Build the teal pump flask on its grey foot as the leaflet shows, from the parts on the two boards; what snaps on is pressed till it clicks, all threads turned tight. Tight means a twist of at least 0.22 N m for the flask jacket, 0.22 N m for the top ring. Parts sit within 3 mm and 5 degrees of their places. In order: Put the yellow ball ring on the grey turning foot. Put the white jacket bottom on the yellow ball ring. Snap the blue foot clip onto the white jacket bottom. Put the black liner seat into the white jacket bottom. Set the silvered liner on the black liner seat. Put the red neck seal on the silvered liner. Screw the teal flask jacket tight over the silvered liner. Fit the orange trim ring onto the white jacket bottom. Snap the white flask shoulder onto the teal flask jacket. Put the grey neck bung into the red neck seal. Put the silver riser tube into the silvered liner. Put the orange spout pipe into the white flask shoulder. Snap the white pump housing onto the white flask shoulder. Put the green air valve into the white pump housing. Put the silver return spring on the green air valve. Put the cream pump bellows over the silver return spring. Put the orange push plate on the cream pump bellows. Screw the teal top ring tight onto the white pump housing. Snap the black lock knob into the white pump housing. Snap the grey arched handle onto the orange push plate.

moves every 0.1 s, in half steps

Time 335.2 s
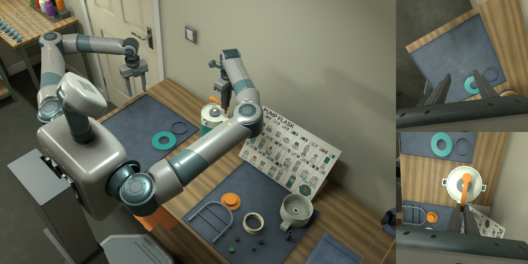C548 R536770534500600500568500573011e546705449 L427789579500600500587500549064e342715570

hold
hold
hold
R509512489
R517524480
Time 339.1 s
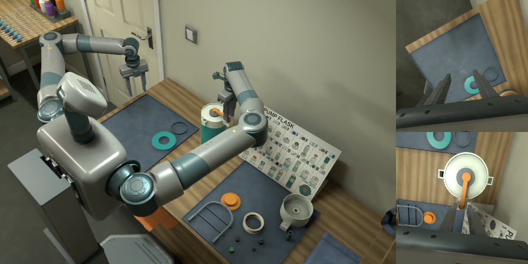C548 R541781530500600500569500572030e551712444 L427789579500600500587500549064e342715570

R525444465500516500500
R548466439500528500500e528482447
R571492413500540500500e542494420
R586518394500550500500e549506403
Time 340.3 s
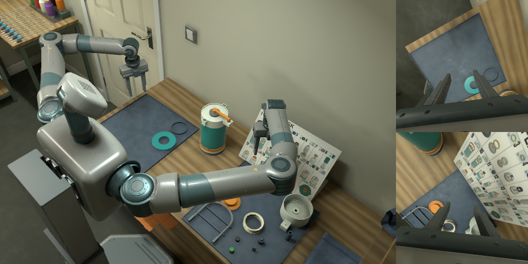C548 R580794484500600500600500501068e567717401 L427789579500600500587500549064e342715570

R592566386500554500510 L499498498
R593568387500554500500
R593570387498554501516
R593572387499554498500e502534439
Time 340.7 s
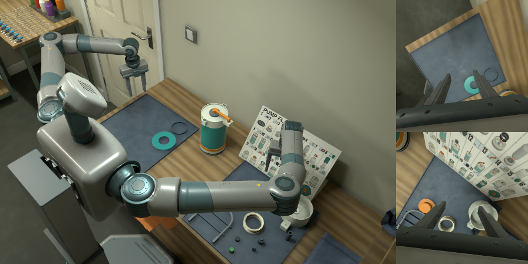C548 R595805466500600500596500471094e569723387 L427789579500600500587500549064e342715570

R591572388499554498500e500530446
R590570391499552498500
R584568394500550500500
R575558410500544500500
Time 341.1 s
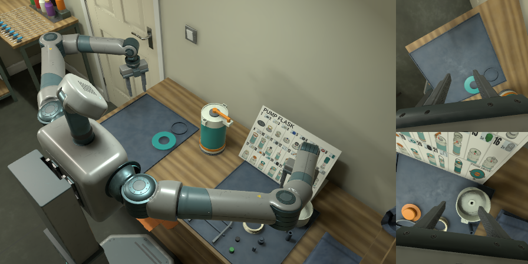C548 R610817448500600500583500445094e568728378 L427789579500600500587500549064e342716570

R559546427499536498500
R536528453499522498500
R518514476
hold
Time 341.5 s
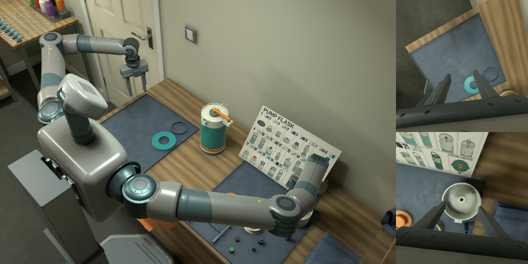C548 R616822441500600500576500435094e568731374 L428789579500600500587500549064e343716570

hold
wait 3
R496496501
hold
hold
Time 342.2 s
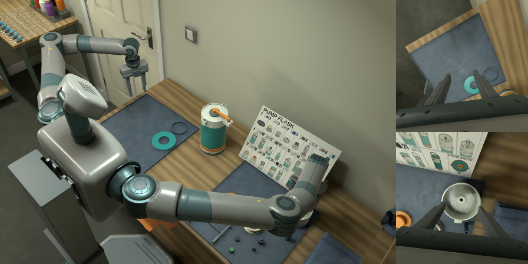C548 R616822441500600500576500435094e568731375 L427789579500600500587500548064e343716570

hold
hold
R496514501
R497532503
R497546503
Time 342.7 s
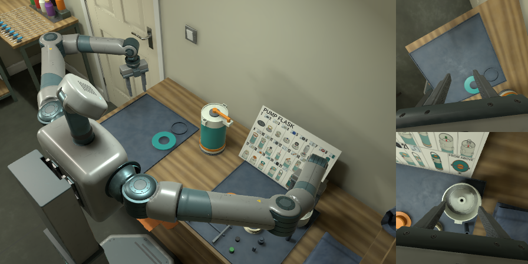C548 R616823442500600500576500435094e568732375 L427789579500600500587500548064e343716570

R498552501e498522520
R498550501e498520520
R497546499e497520518
R497532499e498516513
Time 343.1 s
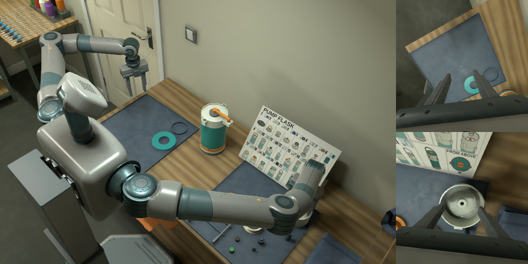C548 R616831442500600500576500435094e568736378 L428789579500600500587500549064e343715570

hold
hold
R498500501500500500520
hold
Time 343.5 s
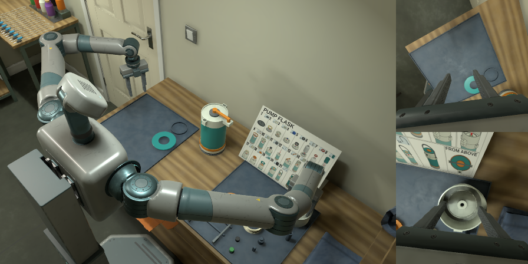C548 R616835442500600500576500435099e568737378 L427789579500600500587500548064e343715570

hold
hold
R497498499
hold
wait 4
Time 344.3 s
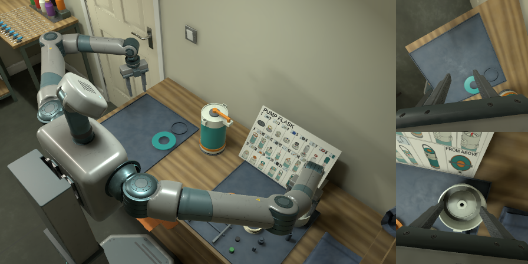C548 R616835442500600500576500435104e568737378 L427789579500600500587500549064e343715570

R499474498
R497448499
R495406504502498499500
R486376510500496500500
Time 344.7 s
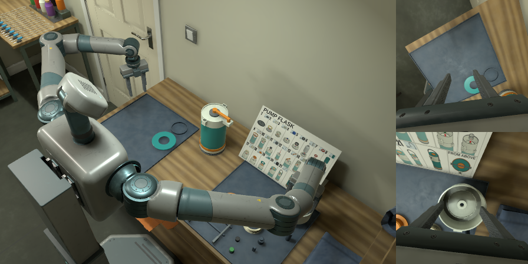C548 R616829442500600500576500435105e568734376 L428789579500600500587500548064e343715570

R476356522500490500500e504436492
R463350535500484500500
R451354551500478500500
R438360563500474500500
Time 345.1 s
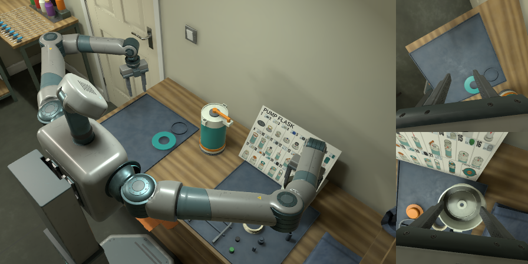C548 R611806447500600500581500441105e568724374 L427789579500600500587500549064e343715570

R429370574500470500500
R421380583500466500500e501448550
R413392592500462500500e500446567
R407404598498460501500
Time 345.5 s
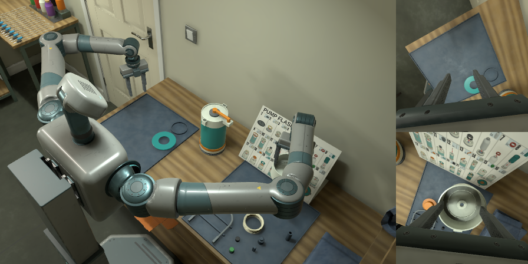C548 R598784462501600500591500459105e568715380 L427789579500600500587500549064e343715570

R402414604498458501500
R401422606500456500500
R398430609500454500500e489462600
R396438610500454500500e485462605
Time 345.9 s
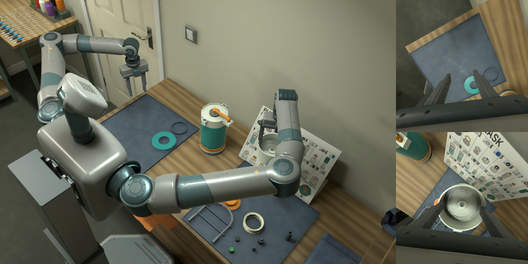C548 R584773478501600500598499479105e567709394 L427789579500600500587500548064e343715570

R393444613500454500500
R391450615501452502500
R392456617501452502500
R391462615500452500500e461476623
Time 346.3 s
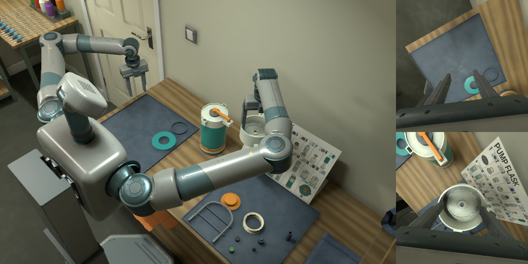C548 R565764499500600500600500509105e563703411 L427789579500600500587500549064e343715570

R390466618502452499500e454478623
R390470618502452499500e447482625
R390476618502452499500e440488630
R390482618500450500500e432494630
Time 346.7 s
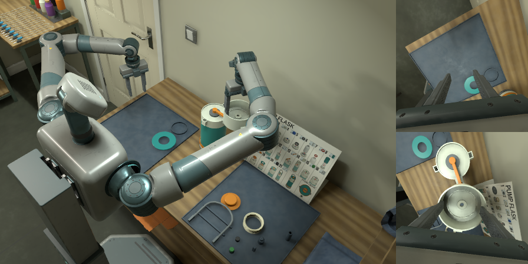C548 R547760519501600500593499536105e555700431 L427789579500600500587500549064e343715570

R388488619500450500500e422498633
R390492618500450500500e414504629
R391500615502452499500e409510625
R396506610502454499500e405514618
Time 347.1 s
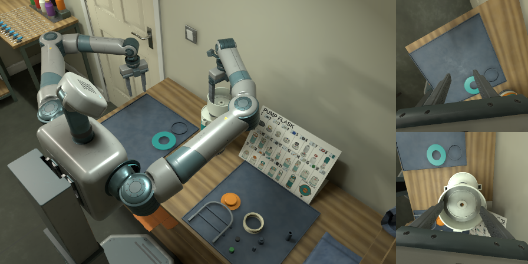C548 R530760538501600499580500560105e543700452 L427789579500600500587500549064e343715570

R411516591502462499500e415520598
R433522569502470499500e431522576
R460520540
hold
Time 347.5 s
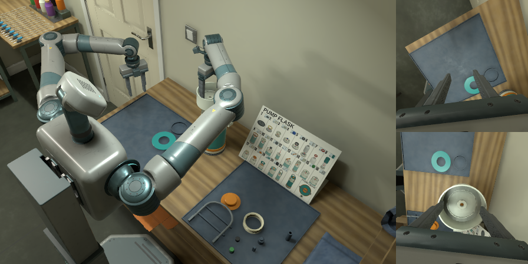C548 R519763549501600500570500572105e531702464 L427789579500600500587500549064e343715570

hold
hold
hold
hold
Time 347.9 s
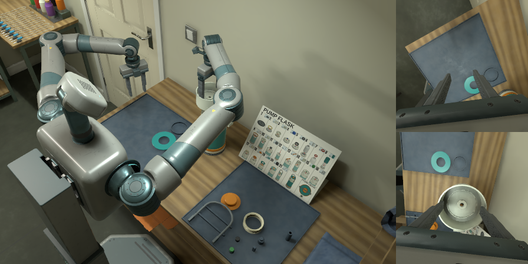C548 R519763550501600500569499572105e531703465 L427789579500600500587500548064e343715570

hold
hold
hold
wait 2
R499496496500498500500
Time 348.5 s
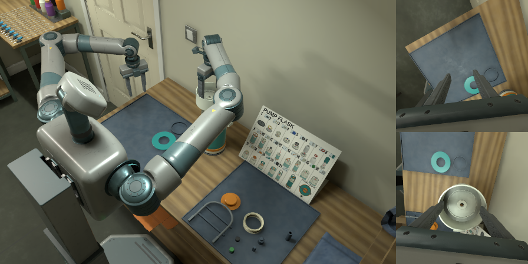C548 R519763550501600500569499572105e531703465 L427789579500600500587500549064e343715570

hold
hold
hold
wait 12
R512502486
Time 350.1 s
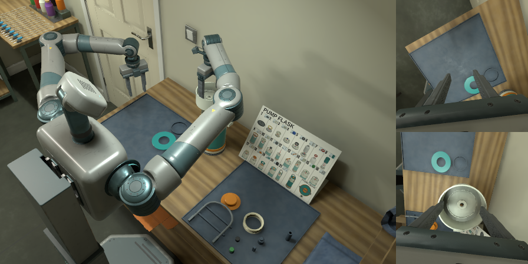C548 R518763550501600500568499573105e530703465 L427789579500600500587500549064e343715570

R524508476501500502500
R534512467
R535514464
R528516468
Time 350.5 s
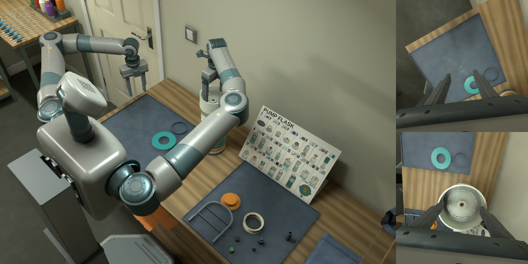C548 R524766546500600501568500573105e535704461 L427789579500600500587500548064e343715570

R516518478
R508518487
R502518493
R501518496
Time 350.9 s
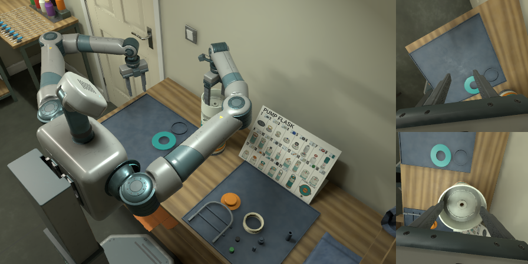C548 R525769544500600500568500573105e538706459 L427789579500600500587500549064e343715570

R501520496
R501522496e496512508
R501524496e496512508
R499516496
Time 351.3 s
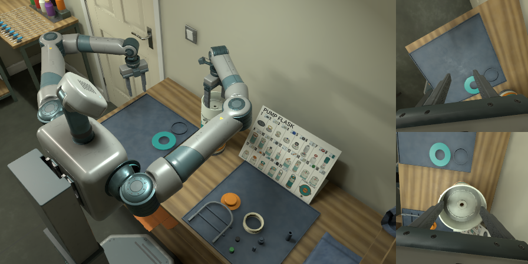C548 R525773544500600500568500573105e538708459 L427789579500600500587500549064e343715570

hold
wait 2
R501498496
hold
R499500496
